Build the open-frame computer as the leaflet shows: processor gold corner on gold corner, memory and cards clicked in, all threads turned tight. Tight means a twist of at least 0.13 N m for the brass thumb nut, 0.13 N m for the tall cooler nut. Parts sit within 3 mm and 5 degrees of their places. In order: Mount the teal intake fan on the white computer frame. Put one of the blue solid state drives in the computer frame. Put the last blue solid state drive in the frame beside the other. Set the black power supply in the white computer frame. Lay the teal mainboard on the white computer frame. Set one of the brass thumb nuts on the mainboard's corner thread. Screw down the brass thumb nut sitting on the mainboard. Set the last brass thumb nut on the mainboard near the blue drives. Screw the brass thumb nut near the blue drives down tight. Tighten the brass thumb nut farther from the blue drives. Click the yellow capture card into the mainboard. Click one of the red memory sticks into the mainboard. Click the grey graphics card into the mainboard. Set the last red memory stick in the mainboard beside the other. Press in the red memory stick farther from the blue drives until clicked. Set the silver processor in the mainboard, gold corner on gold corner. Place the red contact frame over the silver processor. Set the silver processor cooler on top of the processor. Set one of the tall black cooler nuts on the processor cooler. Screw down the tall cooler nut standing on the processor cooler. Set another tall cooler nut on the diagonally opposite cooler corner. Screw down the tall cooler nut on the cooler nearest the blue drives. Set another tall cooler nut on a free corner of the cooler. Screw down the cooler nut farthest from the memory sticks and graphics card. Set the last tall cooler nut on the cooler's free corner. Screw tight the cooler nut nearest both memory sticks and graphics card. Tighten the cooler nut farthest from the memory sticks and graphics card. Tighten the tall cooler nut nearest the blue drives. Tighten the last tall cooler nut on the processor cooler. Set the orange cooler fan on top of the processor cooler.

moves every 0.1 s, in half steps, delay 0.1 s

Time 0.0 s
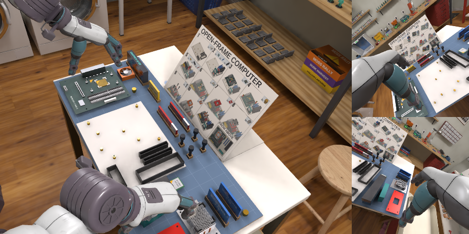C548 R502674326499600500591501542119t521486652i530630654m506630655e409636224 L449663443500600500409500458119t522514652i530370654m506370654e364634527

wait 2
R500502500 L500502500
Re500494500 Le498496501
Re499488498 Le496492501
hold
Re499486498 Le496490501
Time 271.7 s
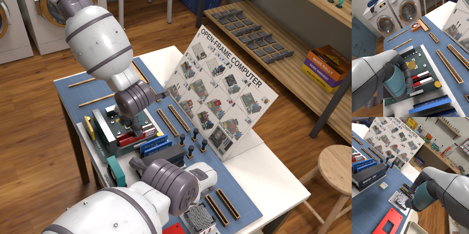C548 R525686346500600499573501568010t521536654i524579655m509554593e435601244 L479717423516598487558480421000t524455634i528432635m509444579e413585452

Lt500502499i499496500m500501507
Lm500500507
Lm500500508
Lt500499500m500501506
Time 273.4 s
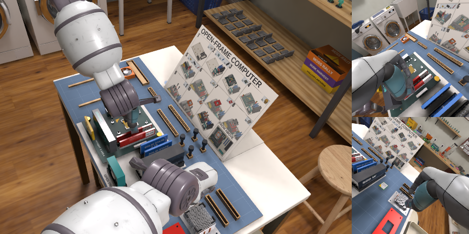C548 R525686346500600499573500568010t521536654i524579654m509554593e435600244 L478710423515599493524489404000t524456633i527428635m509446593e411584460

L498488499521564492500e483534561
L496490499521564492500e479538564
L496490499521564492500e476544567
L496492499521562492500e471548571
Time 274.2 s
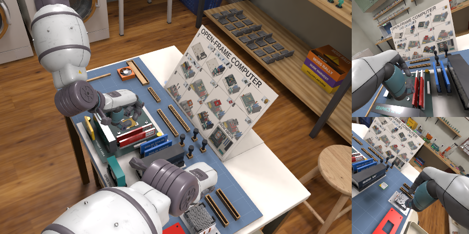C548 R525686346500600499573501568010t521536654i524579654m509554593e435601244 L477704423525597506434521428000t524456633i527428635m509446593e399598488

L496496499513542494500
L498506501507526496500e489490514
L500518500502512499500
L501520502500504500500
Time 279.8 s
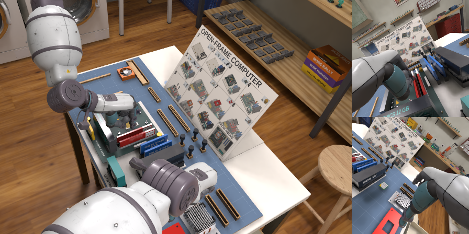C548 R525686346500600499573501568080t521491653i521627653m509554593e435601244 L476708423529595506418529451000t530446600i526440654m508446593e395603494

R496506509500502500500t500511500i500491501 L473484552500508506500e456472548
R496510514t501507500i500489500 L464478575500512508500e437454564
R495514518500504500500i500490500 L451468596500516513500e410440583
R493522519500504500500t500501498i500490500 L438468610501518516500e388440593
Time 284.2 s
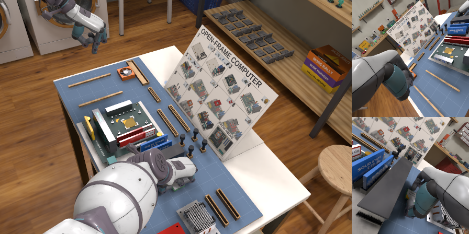C548 R518727379502600500586498551019t524531633i525585635m508554593e454617272 L436686492499600500400499491000t530446600i526440654m508446593e313590537

Ri500498499m500500499
Rt501502498i501496498m500500496
Rt501504498i501495498
Rm500500496
Rt500505498i501494498m500500496
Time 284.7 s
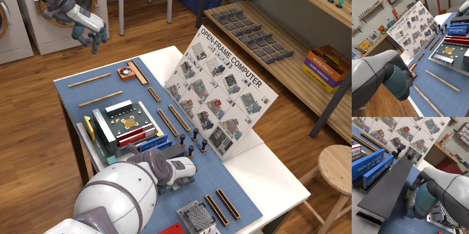C548 R518727379502600500586498551019t525530633i526585635m508555589e454617272 L436686492499600500400499491000t530446600i526440654m508446593e313590537

Rm500500496
Rt500505499m500500496
Rm500500496
R500498500
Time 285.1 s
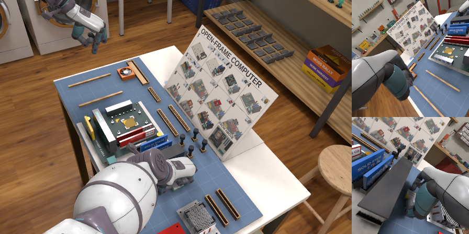C548 R518727379502600500586498551019t525530633i526585635m508555584e454616272 L436686492499600500400499491000t530446600i526440654m508446593e313590537

R500488500m500500496
R500472500
R500446500e494466487
R500424500m500501498e494456487
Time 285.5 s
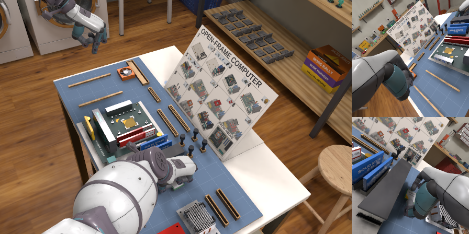C548 R518723379502600500586498551019t525530634i526584635m508555580e453613271 L436686492499600500400499491000t530446600i526440654m508446593e313590537

R497410503e492454486
R489412512e493460490
R477430534e502470508
R459462558e511480524
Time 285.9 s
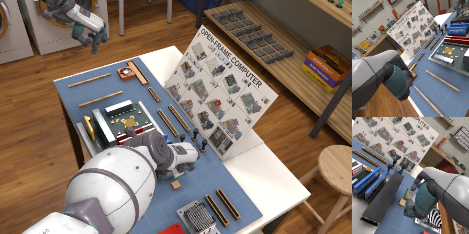C548 R517705381502600500586498551019t525530634i526584635m508556578e452605269 L436686492500600500400500491000t530446600i526440654m508446593e313590537

R444484585e525494551
R432498603500500500500e532500568
R424510610e535510577
R425502614e534506586
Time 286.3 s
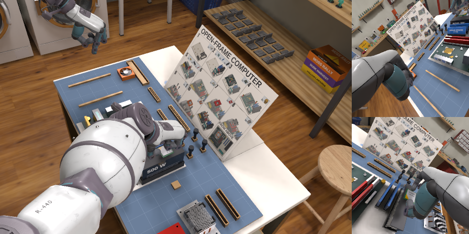C548 R506703396502600500586498551019t525530634i526584635m508556578e456605277 L436687492499600500400499490000t530446600i526440654m508446593e313591537

R420508611e532510597
R424508610e529510600
R427506607e525510601
R429510600e520514598
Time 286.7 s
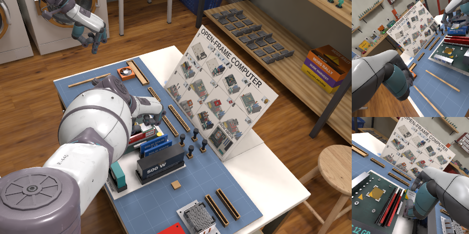C548 R489703419502600500586498551019t525530634i526584635m508556578e462606297 L436686492499600500400499491000t530446600i526440654m508446593e313590537

R444520581e514518583
R461534557
R479560529
R493572510
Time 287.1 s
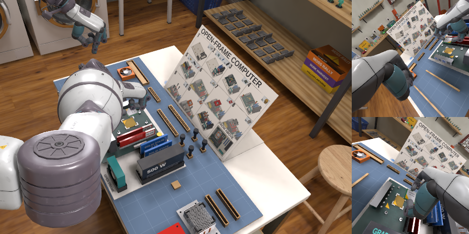C548 R476709437502600500586498551019t525530634i526584635m508556578e465612317 L436686492499600500400499490000t530446600i526440654m508446593e313590537

R500562500
R500540500
R500516500
Rt499505497
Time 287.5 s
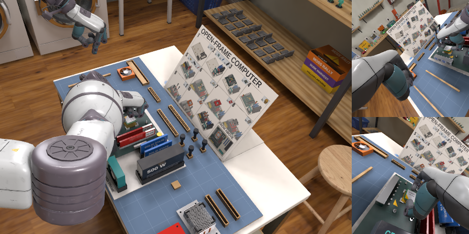C548 R476721438502600500586498551019t525530634i526584635m508556578e465619319 L436686492499600500400499491000t530446600i526440654m508446593e313590537

hold
hold
R502502499
hold
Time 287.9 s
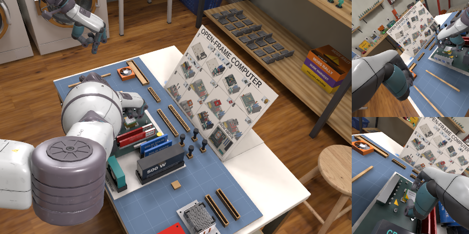C548 R475721438502600501586498551019t524531633i526585635m508556578e465619318 L436686492499600500400499491000t530446600i526440654m508446593e313590537

R500500500
hold
R500500500502500499500
R499502498504502501500
R499504496506504505500
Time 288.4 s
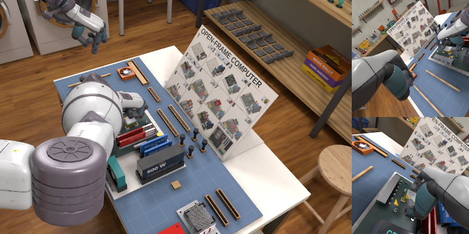C548 R476721438503600501586497551019t524531633i526585635m508556578e465619318 L436686492499600500400499491000t530446600i526440654m508446593e313590537

R501504496508504506500
R501504498507502504500
R499504498505502503500
hold
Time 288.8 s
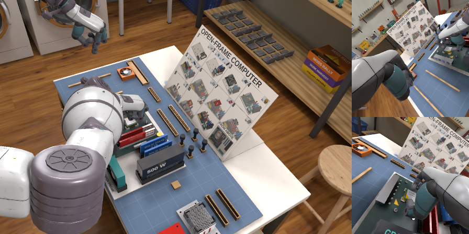C548 R475722437499600506587498549019t524531633i526585635m508556578e465621315 L436686492499600500400499491000t530446600i526440654m508446593e313590537

hold
hold
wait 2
R498504501
R498506501502500501500
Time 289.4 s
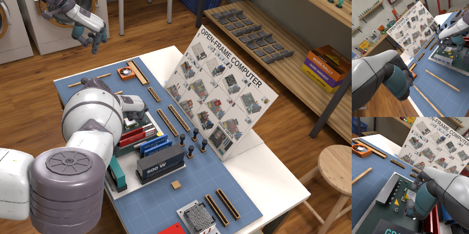C548 R475722437499600507588498548019t524531633i526585635m508556578e465622315 L436686492499600500400499491000t530446600i526440654m508446593e313590537

R498510501
R500510500
R500510500
R500506500e501494504
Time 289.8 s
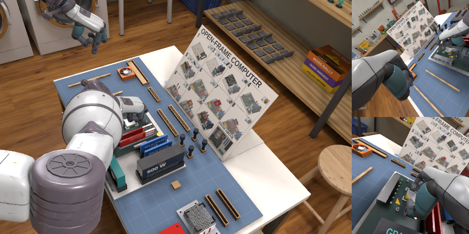C548 R475724438498600508588498548019t524531633i526585635m508556578e465623314 L436686492499600500400499491000t530446600i526440654m508446593e313590537

Re501494504
hold
hold
Rt500503499i501495498
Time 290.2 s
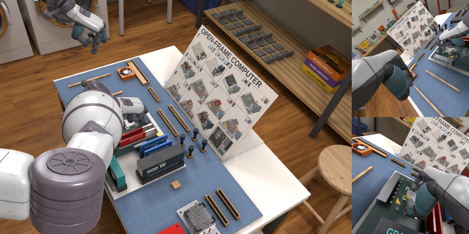C548 R475724437498600508588498548019t524531633i526585635m508556578e465622315 L436686492499600500400499491000t530446600i526440654m508446593e313590537

Rt500501500i500498500
Rt500499500i500501500 L500500500
hold
R500502500
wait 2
R500488500t500495501i499503500
R500472500t500492501i499506500m500499504
R500442500t500494500m500498508
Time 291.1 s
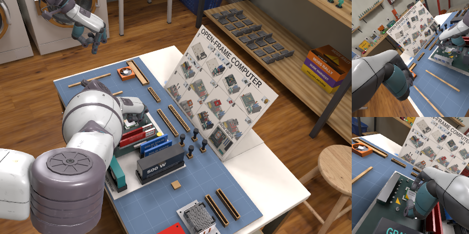C548 R475722438498600508588498548025t524526633i525589635m508555579e465621314 L436686492499600500400499491000t530446600i526440654m508446593e313590537

R499422498t500498500m500499511
R500410494500506500500m500499509
R502416487500512500500m500501506
R507438467499528502500m500501503e497462482
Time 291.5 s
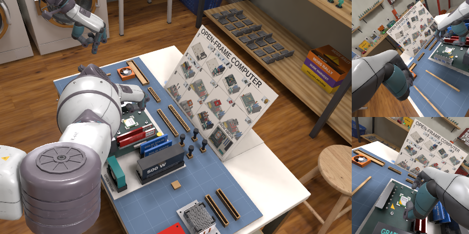C548 R475704436499600508590497544028t524524633i525592635m508554591e465612310 L436686492499600500400499491000t530446600i526440654m508446593e313590537

R513464444499544502500m500501502e497476482
R515486429497556503500
R518500418497564503500
R521502415497568503500
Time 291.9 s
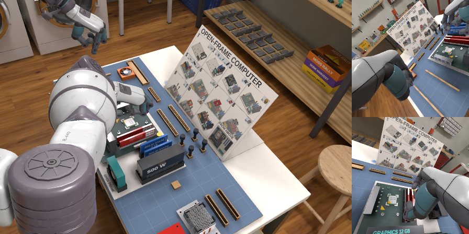C548 R479699422500600508600500508028t524524633i525592635m508555592e464610305 L436686492500600500400500491000t530446600i526440654m508446593e313590537

R518504413497570503500
R516506414495570504500
R518506413495570504500e497508490
R518504413495570504500e497506490
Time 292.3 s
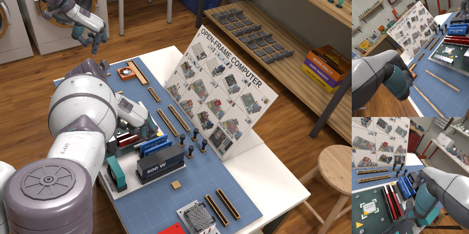C548 R483700404501600507591502458028t524524633i525592635m508555592e463612301 L436686492499600500400499491000t530446600i526440654m508446593e313590537

R520504413494570502500
R518508413495570504500
R521504415497570503500e497482488
R518504413497570503500e498452492
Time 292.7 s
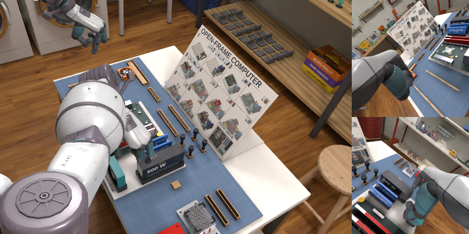C548 R487701388502600505564503423028t524524633i525592635m508555592e463614297 L436686492499600500400499491000t530446600i526440654m508446593e313590537

R520500413495570504500e497448488
R518504413495570506500e494470481
R521502415497570505500e492490471
R520504413497570505500e490500465
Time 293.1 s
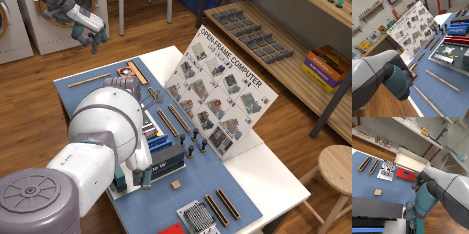C548 R491701367502600503512502401028t524524633i525592635m508555592e461606292 L436686492500600500400500491000t530446600i526440654m508446593e313590537

R522504410495568504500e489488468
R522502412497568503500e485486465
R520502413497570503500
R518506411497570505500
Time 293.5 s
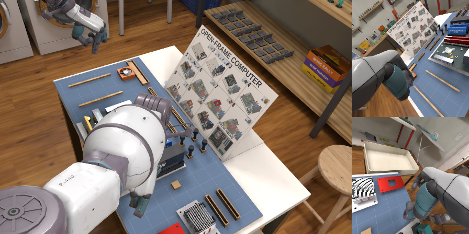C548 R496701349501600500462501408028t524524633i525592635m508555592e458605283 L436686492500600500400500491000t530446600i526440654m508446593e313589537

R520506411497568505500
R521504417499566504500
R519510422499560502500
R514530440499546502500e488514474
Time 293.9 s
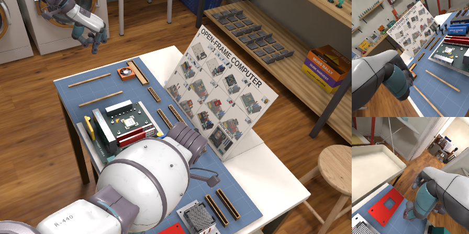C548 R500702333498600499426498432028t524524633i525592635m508555592e455608275 L436686492500600500400500491000t530446600i526440654m508446593e313590537

R507554460499532502500
R503574482500516500500
R503580495
R501564502
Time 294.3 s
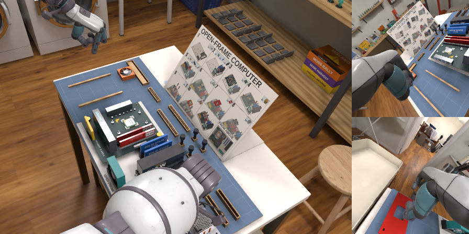C548 R501714325497600499414497448028t524524633i525592635m508555592e454613272 L436686492500600500400500490000t530446600i526440654m508446593e313590537

R499540502
R500516500
R499506498
hold
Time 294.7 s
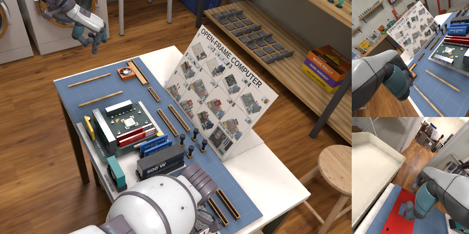C548 R501722326498600499415498448028t524524633i525592635m508555592e455618275 L436686492499600500400499491000t530446600i526440654m508446593e313590537

hold
hold
R502508499
R502516499498500501500
R500520500
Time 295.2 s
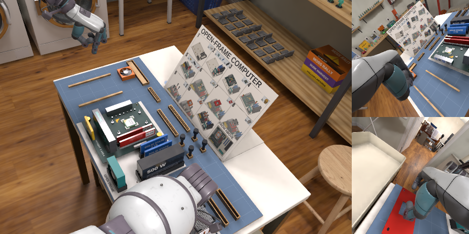C548 R501724325498600499415497448028t524524633i525592635m508555592e455619275 L436686492499600500400499491000t530446600i526440654m508446593e313590537

R501518502
hold
R500504500
hold
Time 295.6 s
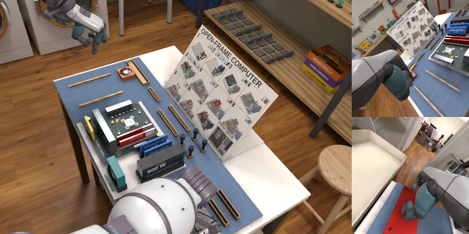C548 R502726325498600498415497448028t524524633i525592635m508555592e456620276 L436686492499600500400499491000t530446600i526440654m508446593e313590537

hold
Rt500501500i500498500
Rt500504500i500495500
Rt500505500
Rt500505500i500495500
Rt500499500i500499500
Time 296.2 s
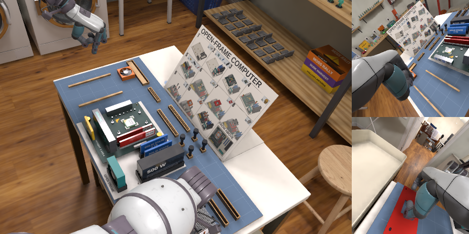C548 R502726325498600498415497448024t524527633i525588635m508555592e456620276 L436686492499600500400499491000t530446600i526440654m508446593e313590537

Rt501502499i501497499m500500499
Rt501505498i501494498m500499496
Rt500503499i500497499
Rt500504499i500495499m500500496
Rt500505498m500500496
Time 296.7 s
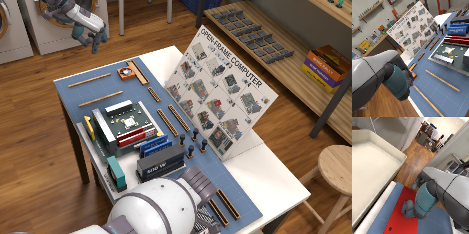C548 R502726325498600498415497448023t524527634i525587635m508554588e455620276 L436686492499600500400499491000t530446600i526440654m508446593e313590537

Ri501494498m500500496
Rt500506498i501493498m500500496
hold
R500498500t500507498i501492497m500501497
